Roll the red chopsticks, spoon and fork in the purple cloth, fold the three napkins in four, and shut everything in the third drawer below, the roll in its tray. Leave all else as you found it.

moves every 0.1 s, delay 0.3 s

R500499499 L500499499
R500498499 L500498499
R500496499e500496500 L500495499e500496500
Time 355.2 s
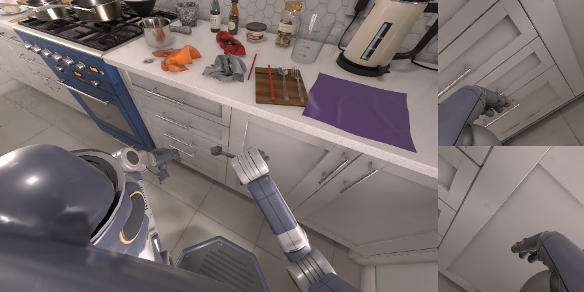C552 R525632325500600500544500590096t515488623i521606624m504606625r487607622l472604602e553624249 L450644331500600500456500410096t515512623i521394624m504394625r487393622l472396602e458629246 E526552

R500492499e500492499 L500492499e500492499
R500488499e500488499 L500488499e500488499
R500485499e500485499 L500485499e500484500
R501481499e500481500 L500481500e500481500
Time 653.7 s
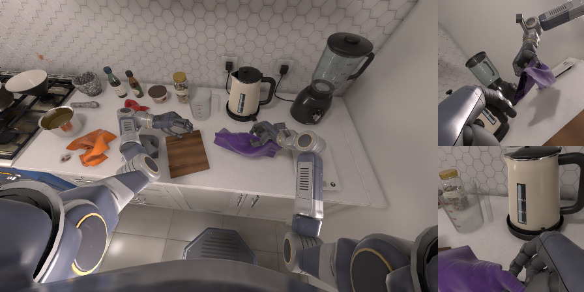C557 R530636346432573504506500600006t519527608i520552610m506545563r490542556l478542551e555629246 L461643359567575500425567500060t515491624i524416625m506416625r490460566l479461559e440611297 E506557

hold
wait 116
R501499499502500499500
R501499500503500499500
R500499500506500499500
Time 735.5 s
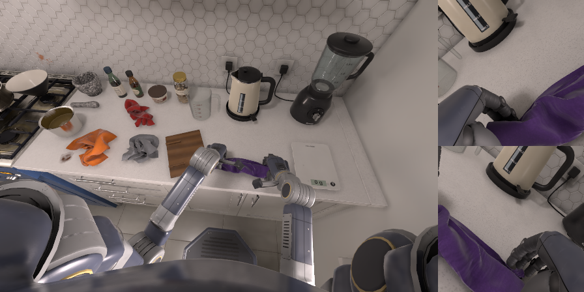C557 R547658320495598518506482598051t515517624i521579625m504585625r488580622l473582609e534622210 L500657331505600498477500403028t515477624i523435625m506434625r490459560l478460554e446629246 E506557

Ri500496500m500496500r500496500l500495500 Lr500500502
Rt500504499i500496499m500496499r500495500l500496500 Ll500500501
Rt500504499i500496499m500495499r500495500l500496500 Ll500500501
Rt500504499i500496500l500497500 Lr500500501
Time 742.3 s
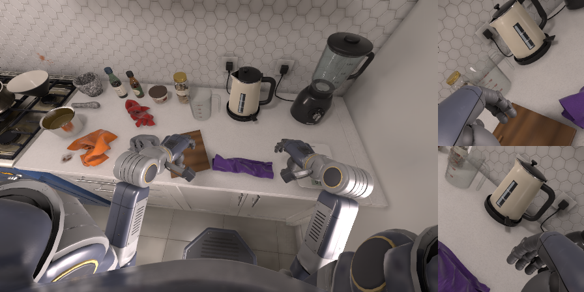C557 R552625315491598517490483598060t515510625i521584625m504585625r488585622l473587609e543628226 L469625320506598517469518407059t515490625i523416625m506416625r490460566l479461560e434626231 E506557

B500548500
B500553500
B500558500
R499499499500500500500 B500562500
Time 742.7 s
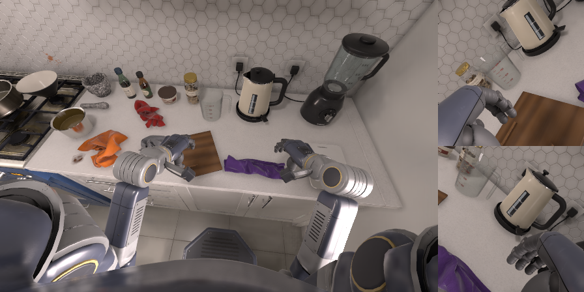C557 R552625315491598517489483598060t515510625i521584625m504585625r488585622l473587609e544628225 L469625320506598517469518407059t515490625i523416625m506416625r490460566l479461560e435626231 E506557

B500565500
B500566500
B500567500
B500567500
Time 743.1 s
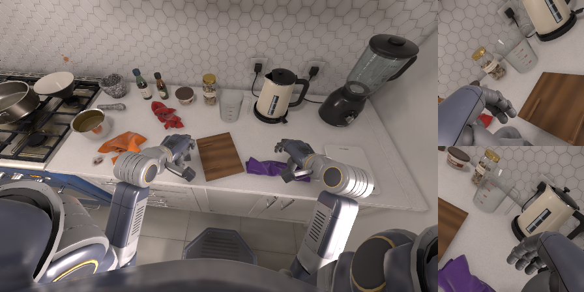C557 R552625315491598516489483598060t515510625i521584625m504585625r488585622l473587609e544628225 L470625320506598517469518407059t515490625i523416625m506416625r490460566l479461560e435626231 E506557

B500566500
B500564501
B500562501
B500558500
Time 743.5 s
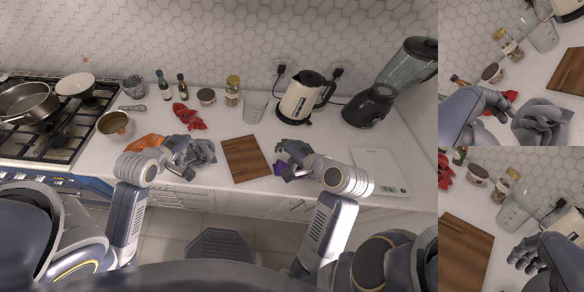C557 R552625315491598516489483598060t515510625i521584625m504585625r488585622l473587609e544628225 L470625320506598517469518407059t515490625i523416625m506416625r490460566l479461560e436626231 E506557

R501500499 B500552500
B500546500
L503499499501500501500 B500541500
B500534500
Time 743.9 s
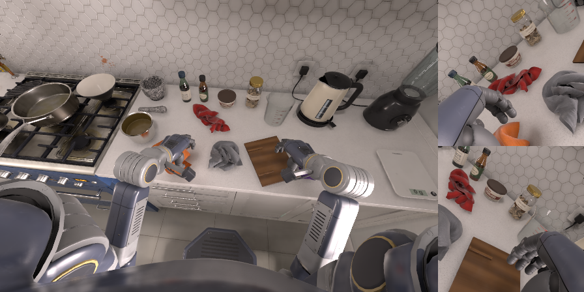C557 R553625315491598516489483598060t515510625i521584625m504585625r488585622l473587609e545628225 L470625320506598517469518407059t515490625i523416625m506416625r490460566l479461560e436626231 E506557

B500526500
B500518500
B500511500
hold
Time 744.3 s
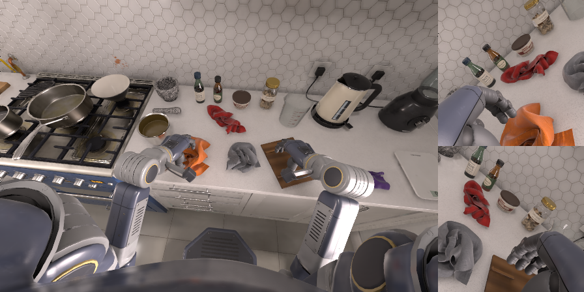C557 R553625315491598516489483598060t515510625i521584625m504585625r488585622l473587609e545628225 L470625320506598517469518407060t515490625i523416625m506416625r490460566l479461560e436626230 E506557

hold
hold
hold
hold
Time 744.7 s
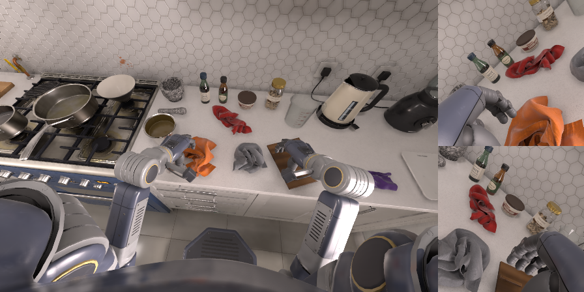C557 R553625315491598516489483598060t515510625i521584625m504585625r488585622l473587609e545628225 L470625320506598517469518407060t515490625i523416625m506416625r490460566l479461560e436626230 E506557

hold
hold
hold
hold
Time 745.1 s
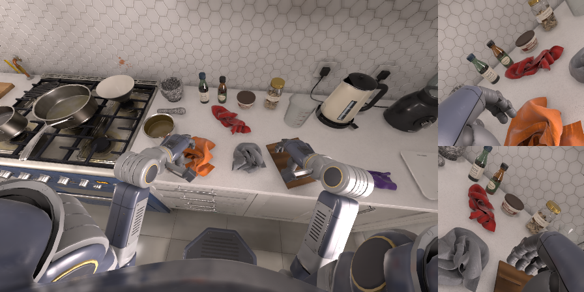C557 R552625315491598516489483598060t515510625i521584625m504585625r488585622l473587609e544628226 L470625320506598517469518407060t515490625i523416625m506416625r490460566l479461560e435626230 E506557

L503501499500499499500t500499500i500501500m500501500
L505502499499498497500t500494500i500503500m500503500r500500499l500500499
L509504499498496495500t500499500i500501500m500501500r499500500l501500500
L513507499498493492500t500495500i500503500m500503500r500500499l500500499
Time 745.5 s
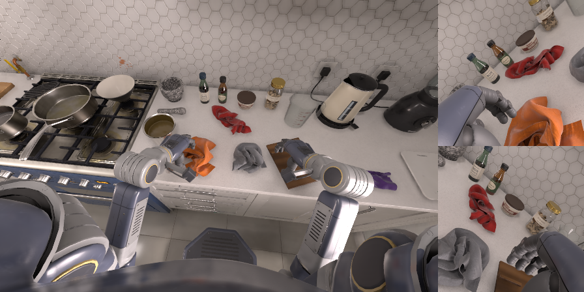C557 R552625315491598516489483598060t515510625i521584625m504585625r488585622l473587609e544628225 L470625320506598517469518407060t515490625i523416625m506416625r490460566l479461560e435626230 E506557

L518509499497492490500t500498500i500503500m500503500r500500501l500500501
L521510499497491489500i500502500m500502500
L521511499497490488500t500493499i500504500m500504499r500500499l500500499
L521511498496490488500t500496500i500505500m500505500r500499500l501500500
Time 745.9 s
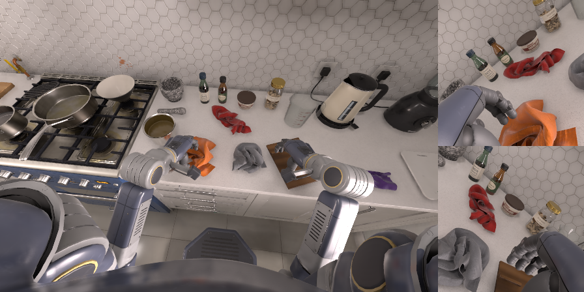C557 R552625315491598516489483598060t515510625i521584625m504585625r488585622l473587609e544628225 L474627320512598516477518404054t515487625i523418625m506418625r490460566l479461559e434626230 E506557

L521511498496490488500t500496500i500505500m500505500r500500501
L522511499496490488500t500497500i500505500m500504500r500500501l500500501
L522511499497490488500t500496500i500505500m500505500
L522511499497490488500t500496500i500505500m500505500
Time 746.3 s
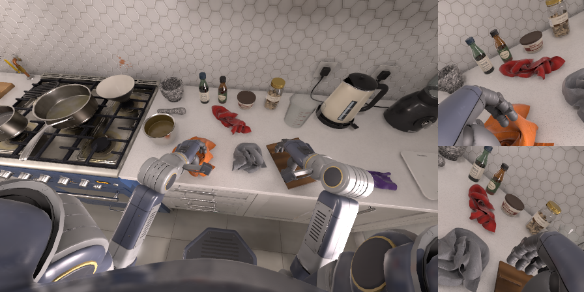C557 R552625315491598516489483598060t515510625i521584625m504585625r488585622l473587609e544628226 L483632320527596513493515401044t515481624i523423625m506423625r490460565l479461559e432625229 E506557

L521512498496490488500t500496500i500504500m500505500
L521512499496490488500t500498500i500501500m500501500
L520513500497491489500t500493498i500503499m500503499r500500498l501500498
L518514500498493491500t500498500i500501500m500501500r500500499l501500500
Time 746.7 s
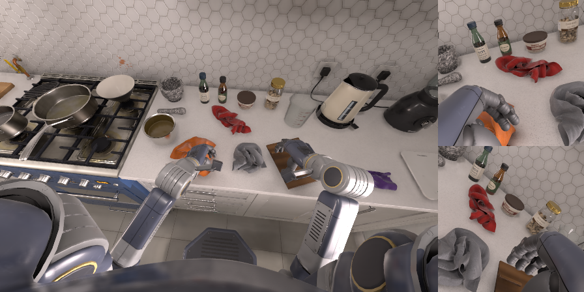C557 R552625315491598516489483598060t515510625i521584625m504585625r488585622l473587609e544628225 L495637320543589513513508401032t515477624i523430625m506430625r490460566l478461560e432626230 E506557

L517516500498496494500t500494499i500503499m500503499r500500498l500500499
L515517501499498497500t500503501i500498501m500499501r500500501l500500501
L513516502t500503501i500499501
L510514502
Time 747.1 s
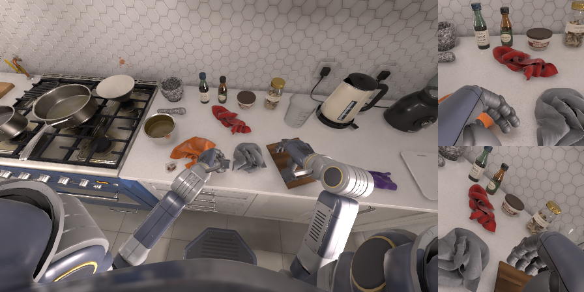C557 R552625315491598516489483598060t515510625i521584625m504585625r488585622l473587609e544628225 L504643320554583515525501403025t515473624i523433625m506432625r490460565l479461559e432626231 E506557

L507510501t500501500
L504506500
hold
hold
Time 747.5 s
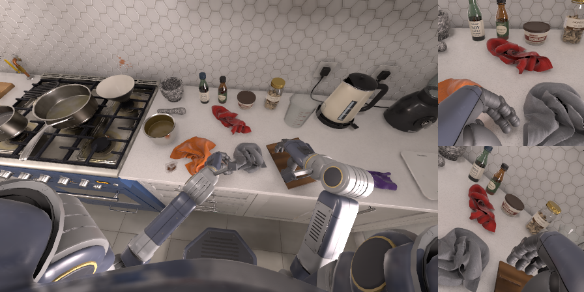C557 R552625315491598516489483598060t515510625i521584625m504585625r488585622l473587609e544628225 L509650321555582515526500403028t515475625i523432626m506431626r490460566l479461560e433627233 E506557

hold
L499502499500499500500t500499500i500501500m500501500
L499505500t499500500i500502500
L500509500t500495499i500504499m500503499r500500499l500500499
L500511500t500498500i500502500m500503500r499500500l501500500
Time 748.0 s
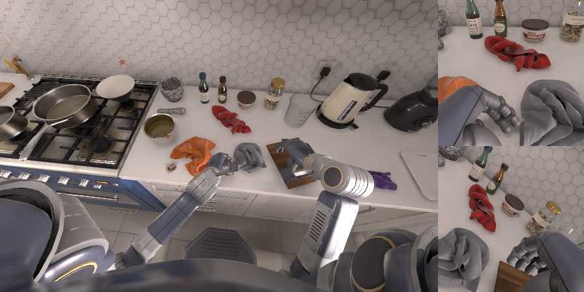C557 R552625315491598516489483598060t515510625i521584625m504585625r488585622l473587609e544628226 L510651322555582515526500403028t515475624i523432626m506431626r490460566l479461560e434627234 E506557

L501509500t501495499i500504499m500503499r500500499l500500499
L503507501t500499500i500501500m500502500r500500501l500500501
L506503501t500496499i500503499m500502499r501500500l500500499
L507501500t500500501i500502501m500502501l501500500
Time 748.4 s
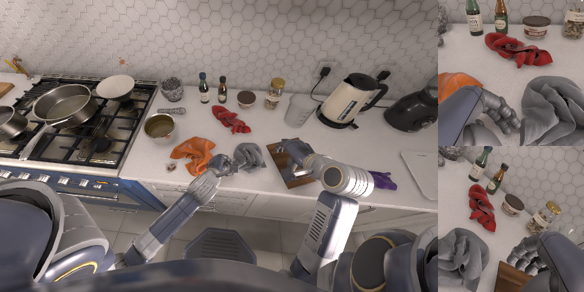C557 R552625315491598516489483598060t515510625i521584625m504585625r488585622l473587609e544628225 L510655322555582515527500404022t515472624i523435625m506434625r490460566l479461559e434627233 E506557

L506500499t500499500i500501500m500501500
L505500499t501492498i500505499m500504499r499500498l500499499
L503500499t500498500i500502500m500501500r499500500l500500501
Lt500493499i500505499m500504499r500500499l500500499
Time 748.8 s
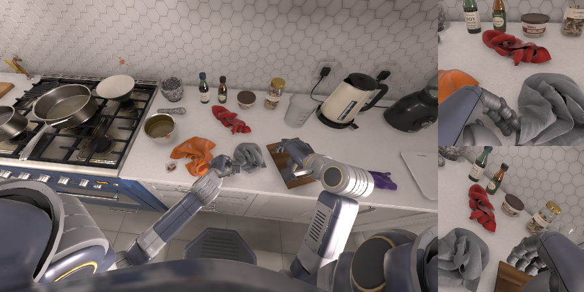C557 R552625315491598516489483598060t515510625i521584625m504585625r488585622l473587609e544628225 L512657323555582515527500404017t515469624i523438626m506437625r491460566l479461559e435627235 E506557

Lt499502501i500499500m501500500r500500501l500500501
Lt499501501i500499500m500501500
Lt500500501i500501500
Lt500501501i500500501m500501501
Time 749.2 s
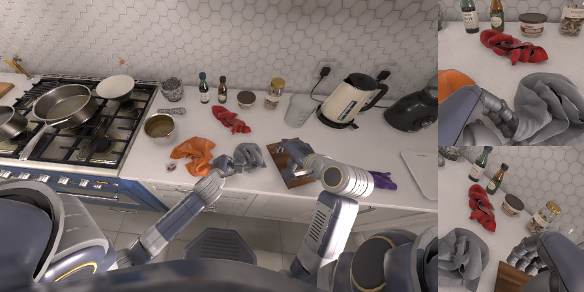C557 R552625315491598516489483598060t515510625i521584625m504585625r488585622l473587609e544628225 L514657323555582515527500404008t516464623i523442625m506440624r490460565l479461559e435627236 E506557

Lt501494498i500502499m500503499r500500499l500500499
Lt500498500i500501500m500502500r500500501l501500500
Lt500496499r501500500
Lt500491498i499504499m500503499r500500498l500500498
Lt502483494i498508497m500507497r500500497l500500497
Lt502484493i499509497m500508496r499500497
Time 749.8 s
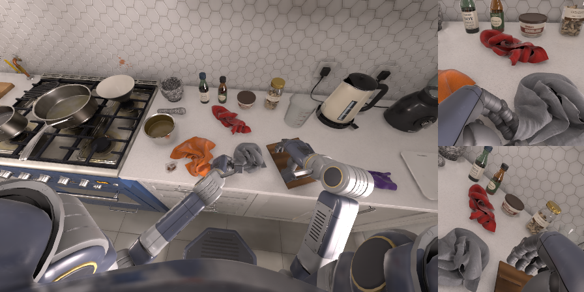C557 R552625315491598516489483598060t515510625i521584625m504585625r488585622l473587609e544628225 L513657323555582515527500404005t516462623i523443625m506442624r490460566l479461559e435627236 E506557

Lt502486494i499508497r500500497l501499497
Lm499506497r500500497
Li498508497r500500497l501499498
Lr500500497l500500498
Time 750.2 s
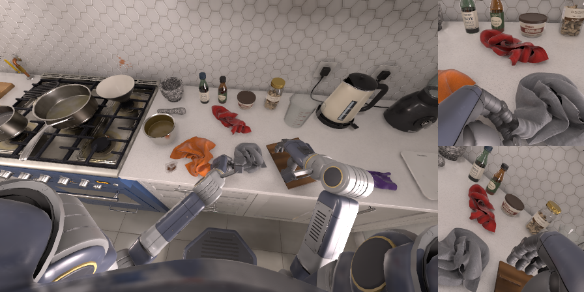C557 R552625315491598516489483598060t515510625i521584625m504585625r488585622l473587609e544628225 L513657323555582515527500404000t516456622i523445624m506445623r490460563l479461557e435627236 E506557

Ll500500498
Lm500506498r500499497l500500498
Ll500499498
hold
Li498509497r499499499
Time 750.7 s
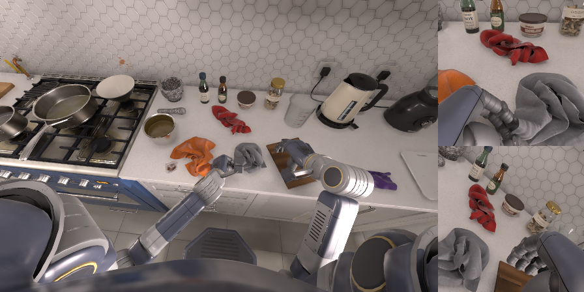C557 R552625315491598516489483598060t515510625i521584625m504585625r488585622l473587609e544628225 L513657323555582515527500404000t516455622i523445624m506446623r490460558l479460553e435627236 E506557

Ll500499499
Lt502486494r500498499
Lm500506497
hold
L500497499
L501493499501501501500
L501487500502502501500
L502482501502503502500
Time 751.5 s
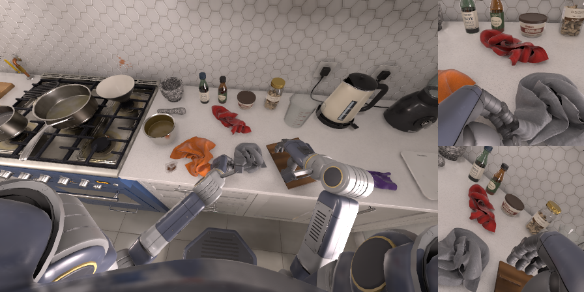C557 R552625315491598516489483598060t515510625i521584625m504585625r488585622l473587609e544628225 L513657323555582515527500404000t516455622i523446625m506447624r490457556l478458551e435627236 E506557

L502476502503505502500
L503471502504506503500
L502465502505506504500
L502462501506506504500
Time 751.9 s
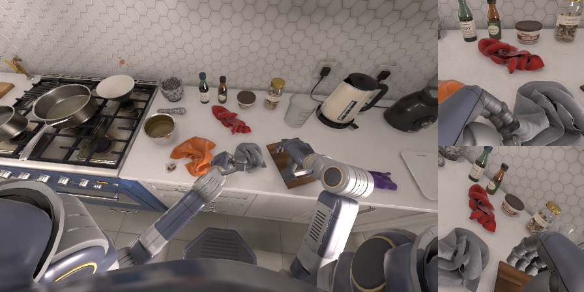C557 R552625315491598516489483598060t515510625i521584625m504585625r488585622l473587609e544628226 L514651323554583515523503403000t516456622i523446625m506447624r490457556l478458551e436628237 E506557

L502461500506506503500
L501461500506507503500
L500461500507507503500
L499461499508506503500
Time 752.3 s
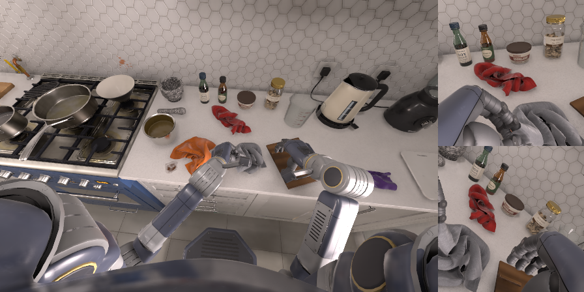C557 R552625315491598516489483598060t515510625i521584625m504585625r488585622l473587609e544628225 L515636325551584517514512402000t515456622i523446625m506447624r490457556l478458551e439629240 E506557

L499461499508506503500
L499461499508506503500
L499461499507506503500
L499461499507506502500
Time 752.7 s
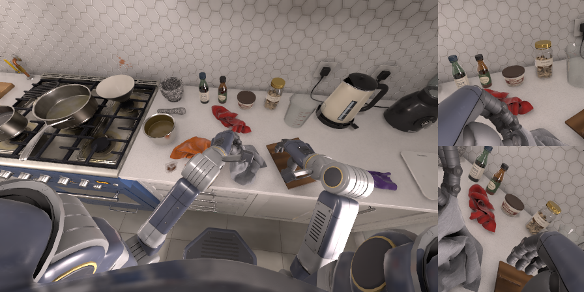C557 R552625315491598516489483598060t515510625i521584625m504585625r488585622l473587609e544628225 L515619325549585521503523403000t515456622i523446625m506447624r490457556l478458551e443629245 E506557

L499461499508506502500
L499461499508506503500
L499461499507506503500e526493526
L499461498507506503500e527491528
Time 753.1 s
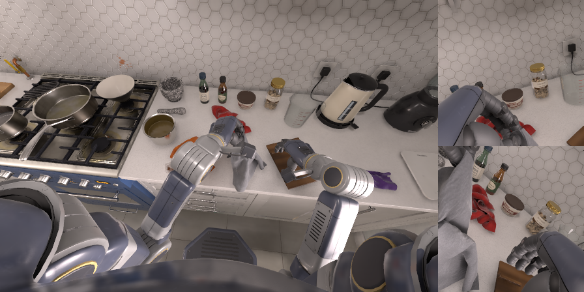C557 R552625315491598516489483598060t515510625i521584625m504585625r488585622l473587609e544628225 L515602325548584526494533406000t515456622i523446625m506447624r490457556l478458551e450629253 E506557

L499461498508506503500
L498461499508505503500
L498461499507506503500
L499461499507506502500i499509497
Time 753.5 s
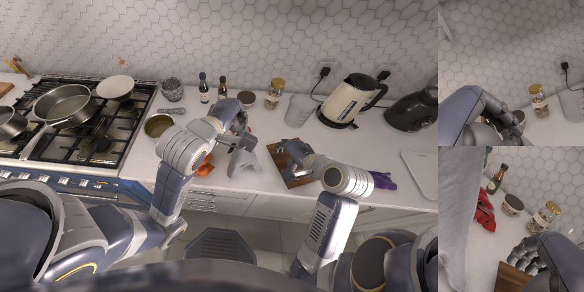C557 R552625315491598516489483598060t515510625i521584625m504585625r488585622l473587609e544628225 L514585325546583532484543411000t515456622i523446625m506447624r490457556l478458551e460626264 E506557

L499464499507505502500
L499468499506505502500
L498474498505504502500t502485494
L498480498504503502500m499507497
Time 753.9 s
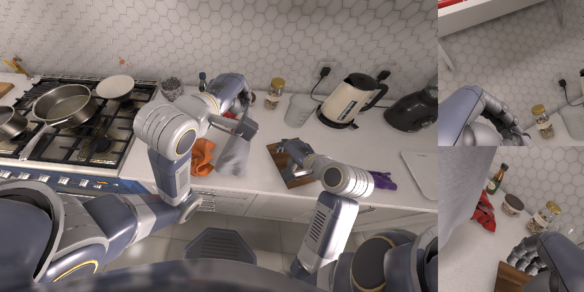C557 R552625315491598516489483598060t515510625i521584625m504585625r488585622l473587609e544628225 L514568325546581537474552419000t515456622i523446625m506447624r490457556l478458551e471618279 E506557

L499486499503502501500
L499490499502501500500t502484493
L499495499i498509496
hold
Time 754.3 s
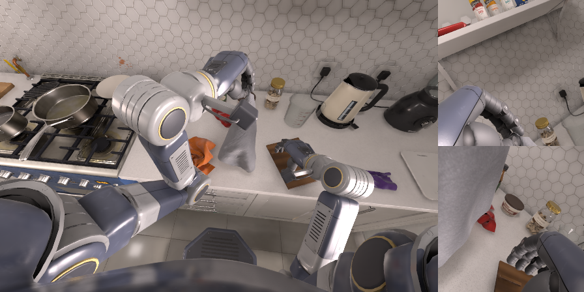C557 R552625315491598516489483598060t515510625i521584625m504585625r488585622l473587609e544628225 L513558325545580540468557424000t515456622i524447625m506447624r490457556l478458551e478609289 E506557

hold
hold
hold
hold
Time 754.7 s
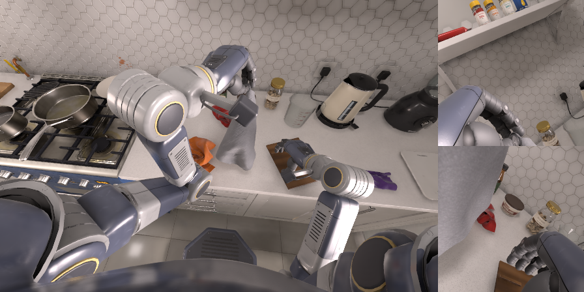C557 R552625315491598516489483598060t515510625i521584625m504585625r488585622l473587609e544628225 L513556325546579541468557425000t515455622i524447625m506447624r490457556l478458551e479607290 E506557

hold
hold
hold
hold
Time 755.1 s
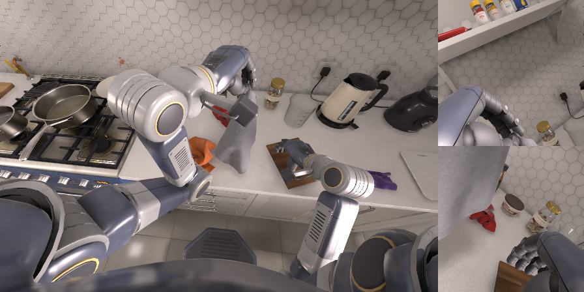C557 R552625315491598516489483598060t515510625i521584625m504585625r488585622l473587609e544628225 L513556325546579541468557425000t515455622i524447625m506447624r490457556l478458551e479607290 E506557

hold
hold
hold
hold
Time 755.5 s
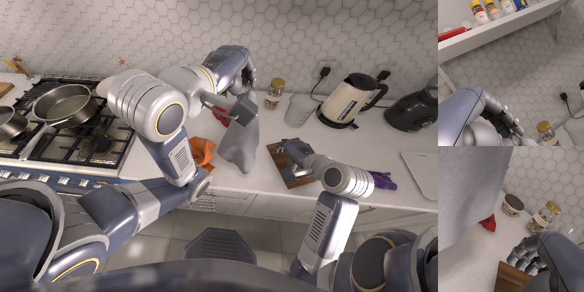C557 R552625315491598516489483598060t515510625i521584625m504585625r488585622l473587609e544628225 L513556325546579541468557425000t515455622i524447625m506447624r490457556l478458551e479607290 E506557

hold
hold
hold
hold
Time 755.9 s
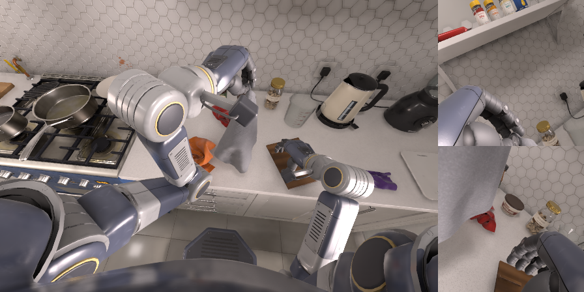C557 R552625315491598516489483598060t515510625i521584625m504585625r488585622l473587609e544628225 L513556325546579541468557425000t515455622i524447625m506447624r490457556l478458551e479607290 E506557

hold
hold
hold
hold
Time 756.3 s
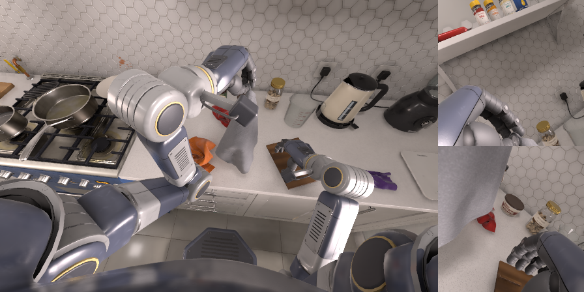C557 R552625315491598516489483598060t515510625i521584625m504585625r488585622l473587609e544628225 L513556325546579541468557425000t515455622i524447625m506447624r490457556l478458551e479607290 E506557

hold
hold
hold
hold
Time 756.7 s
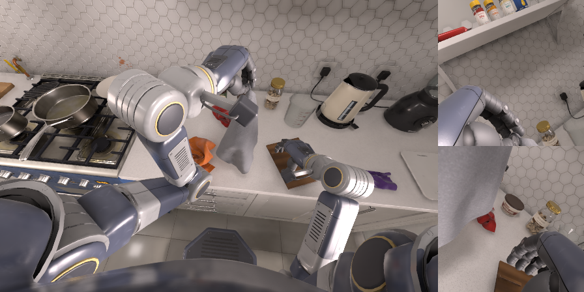C557 R552625315491598516489483598060t515510625i521584625m504585625r488585622l473587609e544628225 L513556325546579541468557425000t515455622i524447625m506447624r490457556l478458551e479607290 E506557

hold
hold
hold
hold
hold
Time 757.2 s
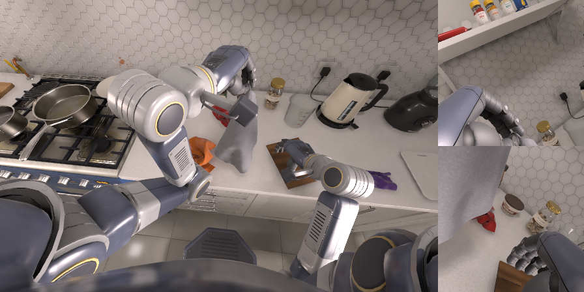C557 R552625315491598516489483598060t515510625i521584625m504585625r488585622l473587609e544628225 L513556325546579541468557425000t515455622i524447625m506447624r490457556l478458551e479607290 E506557

hold
hold
hold
hold
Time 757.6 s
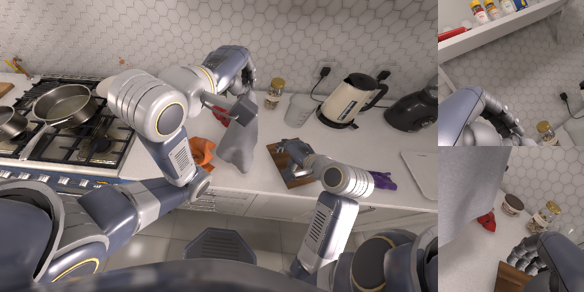C557 R552625315491598516489483598060t515510625i521584625m504585625r488585622l473587609e544628225 L513556325546579541468557425000t515455622i524447625m506447624r490457556l478458551e479607290 E506557

Rt500497500i500503500m500501500r500499500
Rt500491501i501508501m500507501r500484495l501493501
Rt500488501i502517500m501514501r501462478l504468494
Rt501486499i502516499m502518500r502460459l507453473
Rt500487497i502509499m502515499r503475457l505463455
Ri501505499r502492471l502486459
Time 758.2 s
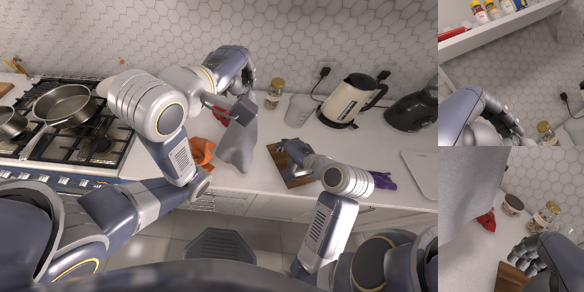C557 R552625315491598516489483598077t515501626i522594626m504592626r487565615l474574610e544628225 L513556325546579541468557425000t515455622i524447625m506447624r490457556l478458551e479607290 E506557

Rl500499480
Rt500498500l500501493
Rr500500496l500501497
hold
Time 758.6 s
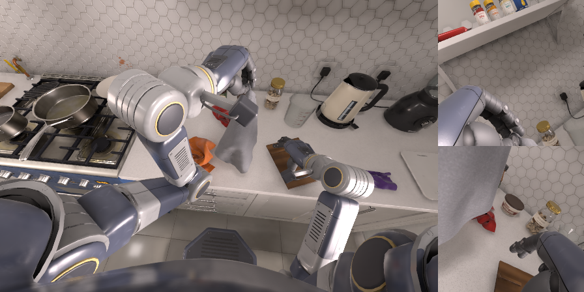C557 R552625315491598516489483598096t515489623i524605625m506606625r490540571l479538564e544628225 L513556325546579541468557425000t515455622i524447625m506447624r490457556l478458551e479607290 E506557

hold
R499499499500500501500i500499500 L499499498500501500500
R499499499500500502500t500505502i500497501m500497501r500501499l501500499 L499499498501502500500
R500499500500500504500t500503501m500496500l501500500 L498499498501503500500
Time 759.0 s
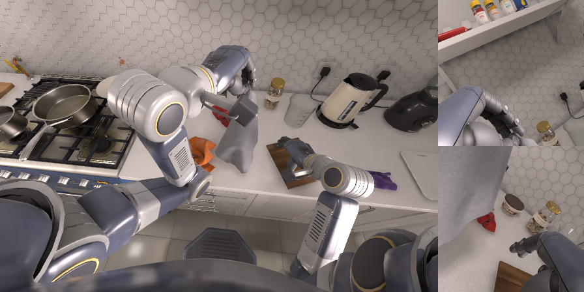C557 R552625315491598516489483598096t515488623i524604625m506607625r490540567l478539560e544628225 L513556325546579541468557425000t515455622i524447625m506447624r490457556l478458551e479607290 E506557

R500499500500500506500i500502499m500499500 L498500498501504501500
R500499500499501507500t500507502i500497500m500495500r500500498l500500499 L498500497501505501500
R500499500499501509500t500505501i500499500r499500500l499500500 L498499497501507501500
R501498500499501511500t500504500i500501499 L498499496501509501500
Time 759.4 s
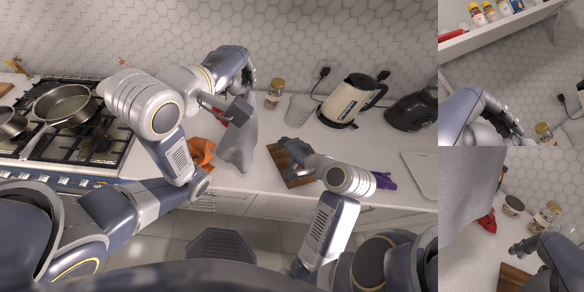C557 R552625315486598516490482598096t515491624i524601626m506603626r491541566l479539559e544628226 L513556325547579540465558426000t515455622i524447625m506447624r490457556l478458551e478608291 E506557

R501498501499501512500i501504498m500496500r500500501l500500501 L497499496502509501500
R500499501499501514500t500502499i501504498m500496500 L497500496502510501500
R500498501499501515500t500503500i500500498m500496500 L497500496502511501500
R500498501499501515500t500502500i500499498m500501500 L497499496502512501500
